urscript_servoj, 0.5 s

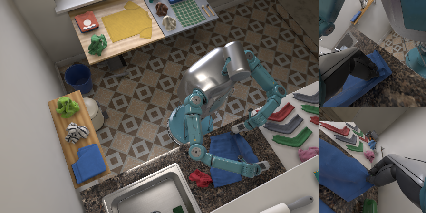R joints 82 42 -57 79 97 -65 -38, 606 -186 1087, 19 15 -97, 40 89 22, 0, tips 18 38 124, 22 52 126, 5 46 125. L joints 82 6 -75 97 90 -77 -26, 350 -92 1008, 5 10 -99, 40 91 11, 1, tips 15 -35 125, 21 -50 126, 4 -50 125. Torso joints 318. Base. Camera 360 -826 2539, -28 28 -92, 66 75 3
servoj([1.4231, 0.7382, -0.9932, 1.3767, 1.6973, -1.1375, -0.6618]) # right
rq_move(255) # right
set_thumb([0.018, 0.038, 0.124]) # right
set_index([0.022, 0.052, 0.126]) # right
set_middle([0.005, 0.046, 0.125]) # right
servoj([1.4355, 0.1088, -1.3091, 1.7006, 1.5738, -1.3471, -0.4560]) # left
rq_move(254) # left
set_thumb([0.015, -0.035, 0.125]) # left
set_index([0.021, -0.050, 0.126]) # left
set_middle([0.004, -0.050, 0.125]) # left
set_torso([0.318])
set_base([0.000, 0.000, 0.0000])

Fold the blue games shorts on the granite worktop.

servoj([1.3672, 0.8696, -0.9381, 1.4276, 1.8158, -1.1446, -0.7481]) # right
set_thumb([0.018, 0.062, 0.114]) # right
set_index([0.020, 0.035, 0.118]) # right
set_middle([0.005, 0.039, 0.121]) # right
servoj([1.4589, 0.0232, -1.3316, 1.6545, 1.5510, -1.3571, -0.4087]) # left
rq_move(255) # left
set_thumb([0.023, -0.087, 0.093]) # left
set_index([0.017, -0.016, 0.105]) # left
set_middle([0.005, -0.033, 0.115]) # left
